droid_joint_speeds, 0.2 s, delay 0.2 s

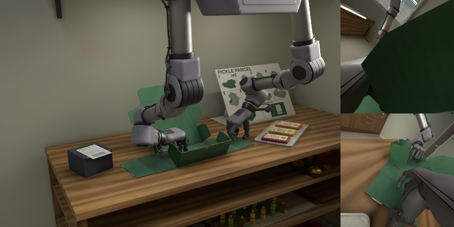R joints -11 14 86 58 -79 -100, 276 -242 6, 1 9 -100, 2 100 10, 32, tips 15 13 110, 24 77 110, 5 44 74, -11 40 66, -27 37 60. L joints -6 -3 72 71 -74 -119, 297 21 13, 17 -53 -83, 1 84 -54, 0, tips 21 -44 80, 21 -49 125, 5 -43 74, -11 -40 66, -27 -37 60. Torso joints 611. Base. Camera -748 745 525, 81 -52 -27, -54 -84 -3

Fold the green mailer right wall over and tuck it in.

[-0.10, -0.02, 0.36, -0.06, -0.12, 0.23, 0.82, 0.003, 0.008, -0.004, 0.000, 0.000, 0.000, 0.000, 0.000, 0.000, 0.000, 0.000, 0.000, 0.000, 0.000, 0.000, 0.00, 0.00, 0.00, 0.00, 0.00, 0.00, 1.00, 0.000, 0.000, 0.000, 0.000, -0.005, 0.002, 0.000, 0.000, 0.000, 0.000, 0.000, 0.000, 0.000, 0.000, 0.000, 0.000, 0.000, 0.000, 0.00]
